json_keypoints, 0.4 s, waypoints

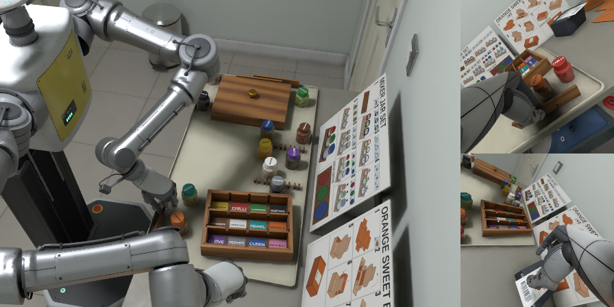R 614 -449 198, 0 0 -100, 65 76 0, 31, tips 13 18 134, 17 83 135, 7 47 80, -11 43 71. L 396 -164 37, 6 -1 -100, -99 8 -6, 0, tips 17 -41 134, 18 -58 135, 7 -47 79, -11 -44 70. Base. Camera 694 -827 1099, -11 64 -76, 99 16 0
{"right": {"points": [614.8, -449.1, 318.0, 597.6, -468.7, 198.1, 631.0, -429.7, 198.0], "thumb": [13.2, 18.0, 134.5], "index": [16.6, 83.5, 135.4], "middle": [6.8, 47.4, 80.1], "ring": [-10.6, 43.5, 71.0]}, "left": {"points": [389.4, -163.6, 156.9, 386.3, -163.4, 36.6, 406.2, -165.1, 37.7], "thumb": [17.0, -41.2, 134.0], "index": [18.0, -58.0, 135.5], "middle": [6.6, -46.8, 78.7], "ring": [-10.7, -43.6, 69.8]}, "base": [0.0, 0.0, 0.000]}

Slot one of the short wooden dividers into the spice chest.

{"right": {"points": [614.5, -448.2, 318.1, 597.7, -468.8, 198.3, 630.9, -429.4, 197.9], "thumb": [13.0, 18.2, 134.5], "index": [16.6, 83.3, 135.4], "middle": [6.8, 47.4, 80.2], "ring": [-10.6, 43.7, 70.7]}, "left": {"points": [388.8, -163.5, 177.7, 386.9, -163.3, 57.3, 406.8, -164.8, 58.7], "thumb": [20.0, -68.7, 121.5], "index": [22.9, -32.0, 122.0], "middle": [6.6, -46.9, 73.6], "ring": [-10.7, -43.6, 65.8]}, "base": [-0.4, -0.1, 0.000]}
